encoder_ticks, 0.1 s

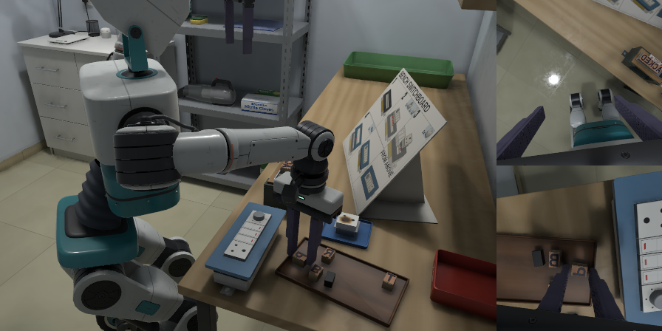R joints 26 116 -29 118 -70 79 165, 301 -470 29, 0 0 -100, -48 87 0, 36. L joints 159 9 -124 70 -23 105 -132, 367 69 340, 0 0 -100, 0 -100 0, 128. Torso joints 194. Base. Camera -47 -1021 595, 33 81 -49, 93 -38 1
2344,3366,1715,3395,1255,2943,3927,36,3861,2155,643,2841,1786,3240,544,128,194,0,0,2048

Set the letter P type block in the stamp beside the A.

2343,3365,1709,3396,1250,2937,3928,19,3862,2155,642,2842,1786,3240,544,128,194,0,0,2048
